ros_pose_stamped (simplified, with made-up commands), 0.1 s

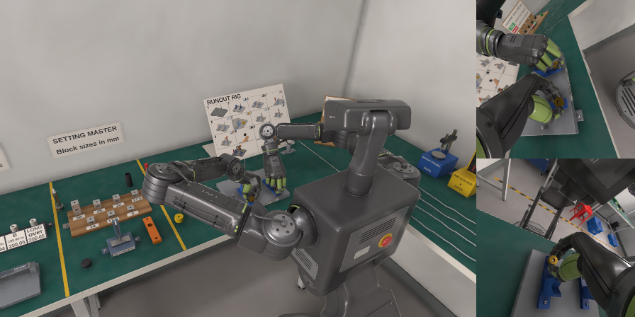R 411 -61 48, -1 -1 -100, -97 24 0, 16, tips 16 34 123, 24 66 125, 6 64 124, -10 40 61, -21 40 55. L 410 61 48, 0 1 -100, -28 96 1, 16, tips 15 -32 124, 24 -65 126, 6 -62 125, -10 -40 60, -21 -40 54. Base. Camera -386 585 882, 71 -42 -57, -49 -87 2
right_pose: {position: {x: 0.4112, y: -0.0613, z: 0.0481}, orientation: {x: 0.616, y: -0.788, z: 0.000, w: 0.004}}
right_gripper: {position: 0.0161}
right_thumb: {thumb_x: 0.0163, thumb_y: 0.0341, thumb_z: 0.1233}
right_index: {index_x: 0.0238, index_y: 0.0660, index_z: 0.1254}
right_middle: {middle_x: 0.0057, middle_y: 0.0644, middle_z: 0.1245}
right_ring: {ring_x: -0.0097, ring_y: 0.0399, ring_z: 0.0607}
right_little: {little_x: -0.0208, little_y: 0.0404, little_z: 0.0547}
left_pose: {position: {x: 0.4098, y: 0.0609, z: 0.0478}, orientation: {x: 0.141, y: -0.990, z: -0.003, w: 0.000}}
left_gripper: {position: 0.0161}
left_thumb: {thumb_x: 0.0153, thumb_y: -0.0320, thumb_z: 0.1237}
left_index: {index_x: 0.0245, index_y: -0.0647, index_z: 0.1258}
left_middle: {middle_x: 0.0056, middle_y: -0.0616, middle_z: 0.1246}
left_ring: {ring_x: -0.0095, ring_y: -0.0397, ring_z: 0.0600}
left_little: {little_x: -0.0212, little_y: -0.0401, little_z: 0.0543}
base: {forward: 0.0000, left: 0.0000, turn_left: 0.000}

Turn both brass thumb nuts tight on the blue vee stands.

right_pose: {position: {x: 0.4112, y: -0.0602, z: 0.0476}, orientation: {x: 0.508, y: -0.861, z: -0.001, w: 0.005}}
right_gripper: {position: 0.0008}
right_thumb: {thumb_x: 0.0174, thumb_y: 0.0452, thumb_z: 0.1196}
right_index: {index_x: 0.0226, index_y: 0.0568, index_z: 0.1231}
right_middle: {middle_x: 0.0055, middle_y: 0.0586, middle_z: 0.1222}
right_ring: {ring_x: -0.0097, ring_y: 0.0399, ring_z: 0.0595}
right_little: {little_x: -0.0209, little_y: 0.0401, little_z: 0.0534}
left_pose: {position: {x: 0.4096, y: 0.0610, z: 0.0478}, orientation: {x: 0.001, y: -1.000, z: 0.000, w: 0.002}}
left_gripper: {position: 0.0007}
left_thumb: {thumb_x: 0.0158, thumb_y: -0.0407, thumb_z: 0.1211}
left_index: {index_x: 0.0227, index_y: -0.0572, index_z: 0.1236}
left_middle: {middle_x: 0.0058, middle_y: -0.0583, middle_z: 0.1234}
left_ring: {ring_x: -0.0096, ring_y: -0.0397, ring_z: 0.0586}
left_little: {little_x: -0.0212, little_y: -0.0410, little_z: 0.0523}
base: {forward: 0.0000, left: -0.0001, turn_left: 0.000}
